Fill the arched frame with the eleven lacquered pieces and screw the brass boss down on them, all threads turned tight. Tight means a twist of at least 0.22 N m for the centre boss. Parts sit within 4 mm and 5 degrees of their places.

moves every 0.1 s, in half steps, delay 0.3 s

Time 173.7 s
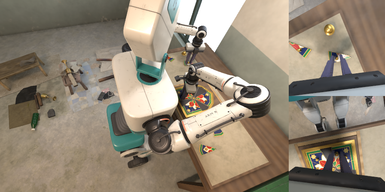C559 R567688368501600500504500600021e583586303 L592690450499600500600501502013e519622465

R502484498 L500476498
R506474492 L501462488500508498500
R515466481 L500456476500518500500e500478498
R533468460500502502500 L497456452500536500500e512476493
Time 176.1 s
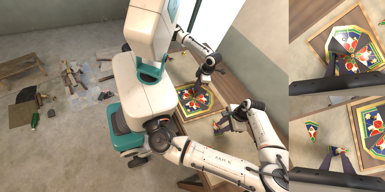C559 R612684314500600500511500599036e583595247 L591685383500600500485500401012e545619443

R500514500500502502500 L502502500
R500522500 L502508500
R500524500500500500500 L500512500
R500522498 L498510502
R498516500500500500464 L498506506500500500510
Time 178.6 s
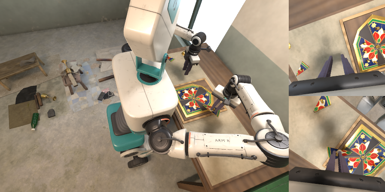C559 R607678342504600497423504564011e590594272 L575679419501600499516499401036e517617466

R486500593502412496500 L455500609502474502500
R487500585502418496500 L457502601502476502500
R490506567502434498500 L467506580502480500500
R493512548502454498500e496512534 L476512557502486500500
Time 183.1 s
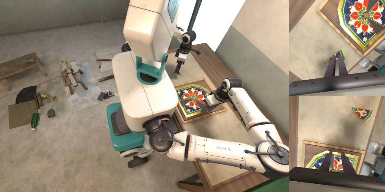C559 R595679334500600501405501469036e590598263 L563678413499600496459496409011e508618470

R481500385498520502500 L514498373496568502500
R483500387498518502500 L514500377496566502500
R485502395498516502500 L513502387496562502500
R489508417498512502500 L510506410496550500500
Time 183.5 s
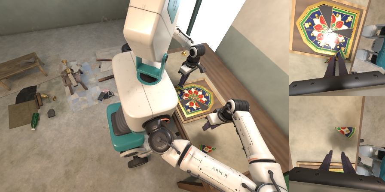C559 R591679308501600501401501483036e579601237 L566678384495600495417493444011e532617456

R492514441498508502500 L508512438498534500500
R496518468498506500500 L506518468498518500500
R499520486 L503520488
R500516496 L500518498498502498500
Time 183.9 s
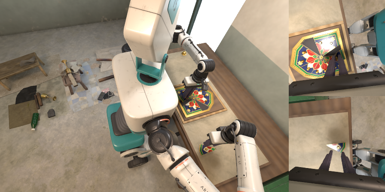C559 R588680288500600501400500494036e563610218 L569679361491600496402491484011e549618436

R500510500 L500512500
R500506500 L500506500
hold
hold
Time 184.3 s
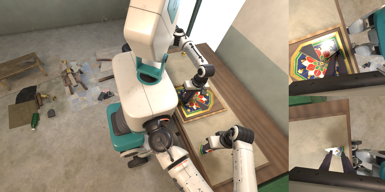C559 R588683285500600501400500496036e559614215 L569683358492600496401491490011e552620432

hold
L500502502
L500506502502500502500
L500508502
L502508500
R500500500498500500500 L508504503500500498500
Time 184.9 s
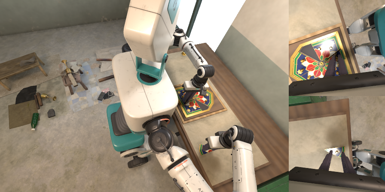C559 R588684285500600500400500496036e559614215 L569684359492600496401491490011e552621433

L512502505500500496500e500494500
R500506500 L510502505502500494500e500492500
R500514500 L502502502503500492500e500494500
R500522500 L500504500505500490500e502492496
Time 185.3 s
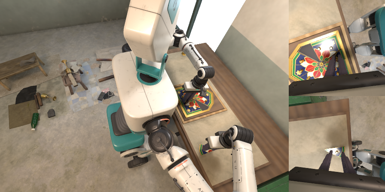C559 R588684285500600500400500496036e559614216 L570686359491600497401491490011e552622432

R500524500 L498504500505500492500
R498522500 L496504498502500494500
R500516500500500500464 L494504498500500496510
R500508500
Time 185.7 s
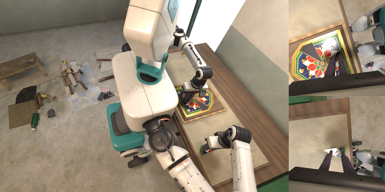C559 R588687285500600499400500496036e560613216 L571686359497600499401497489011e552620432

hold
L500500500
hold
hold
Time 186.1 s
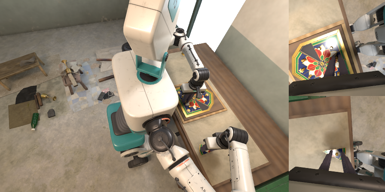C559 R588690285500600499400500496036e560614216 L570687359500600500401500490022e552620432

R500498500
R500488500 L500494500
R502476500500498500500 L500484502500498500500
R502464506500494500500 L501474512500494500500
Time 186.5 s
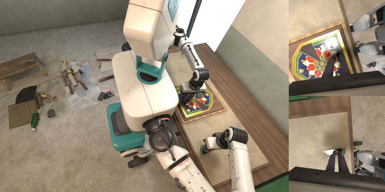C559 R588690285500600499400500496011e560614216 L570687359500600500401500490021e552620432

R501454516500486500500 L504468526500488500500
R504456532500470500500 L508470557500476500500
R507466549500456502500 L515476585500462500529
R510480561500444500500e549464549 L517488609500450500500
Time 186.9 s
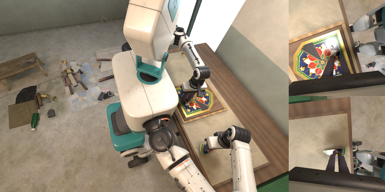C559 R588686286500600500400500494011e560613216 L570684360500600500401500487021e551618433

R512492569500434500500e551466555 L520496624500444500500e435496582
R511498573500432500500e552474561 L522498628500442502500e429496576
R511500573502432500500e550480563 L522500630502442502500e428500564
R509500573502432500500e544484563 L520502630502442500500
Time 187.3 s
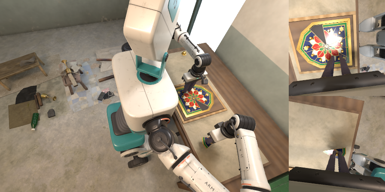C559 R590678297500600499410500457011e572605227 L573679381500600500410500456036e538616451

R509498573502432500500e542490567 L520500630502440500500
R509500573500432500500e538490565 L522500630502440500500
R511500573502430500500 L522500630502442500500
R511500573502430500500 L522500630502442500500
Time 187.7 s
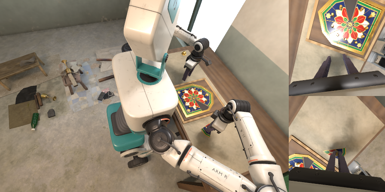C559 R592678312500600500439500421011e580601239 L577679406500600500434499425050e526617461

R511498573502432498500 L522500630502442498500
R511500571500432498500 L522500630502442498500
R511500571500432500500 L522500630502442500500e490494503
R512500569502434500500 L522500624502444500500
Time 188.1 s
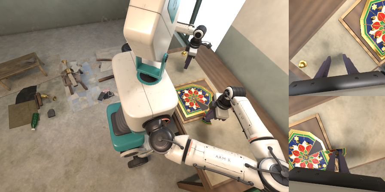C559 R594678328499600500488500401011e588600254 L582679435499600500475499403050e514618467

R510500563502438500500e510504561 L521500614502448498500
R507506551500452498500 L516504589502458498500
R504514536500466498500 L512508563502472498500
R503522518502482500500 L508510533502484498500
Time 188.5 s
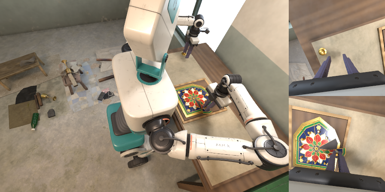C559 R596678344499600500539500408011e592602270 L586679464499600499519499402050e512618468

R502524506502494500500 L505510512
R500520500 L504508502
R500514500 L502508500
R500506500500500500500
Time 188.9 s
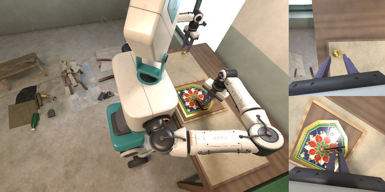C559 R597681352500600500563500422011e594604278 L588680479500600499542499409050e514618467

R500502500
hold
hold
R502498498496500498500
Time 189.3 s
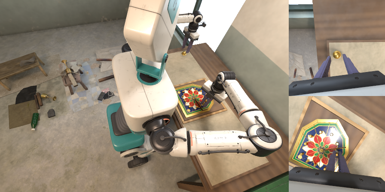C559 R597685353500600500563500422011e594606278 L589682479500600500542500409050e514619467

R504498494492498494500
R504498494491498491500
R502500496491500491500
R502504498 L500500500500500502500
R500506500498500500500
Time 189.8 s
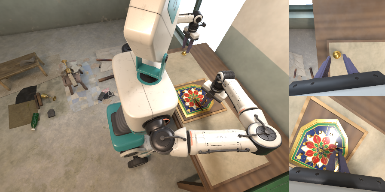C559 R598685352502600497563496423011e594605280 L589682479500600500542500409050e514619467

R496506506 L500500498
R491502509502500502500
R494502508504500502500 L500508500
R498502502506500504500 L500516500
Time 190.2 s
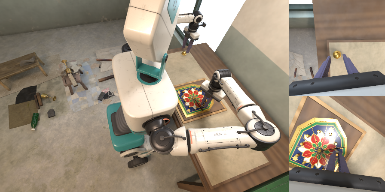C559 R598686351506600493563491423011e594605282 L589682479499600500542500409050e515619467

R500504500508500506500 L500526500
R502504500510500507500 L500532500
R502504498506500504500 L500528500
R502504494502500502510 L500518500500500500460
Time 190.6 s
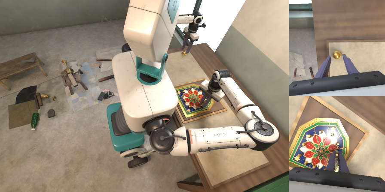C559 R597686353504600495563494423011e594606282 L589684479500600500542500409050e515620467

R502502496 L498510500500500500460
L500504500500500500460
hold
L500500500500500500462
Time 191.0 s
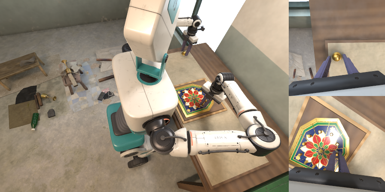C559 R597687352500600500564500423011e594608278 L589689479499600500542500409050e515622467

hold
R500498500 L500498500
R500486500 L500488500
R500472498 L500476498
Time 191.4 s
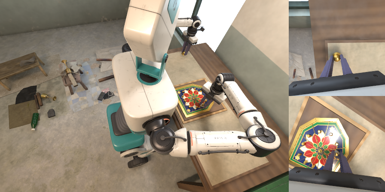C559 R598687352500600500564500423021e594608278 L589690479499600500542500409027e515622467

R500456494500502500500 L499462488500496500500
R501446488e493470486 L500454474500492500500e496478502
R504446476500504500500e492470475 L499456448500484500500e494478502
R504458464500508500515e490478463 L497466420500474500500e496484502
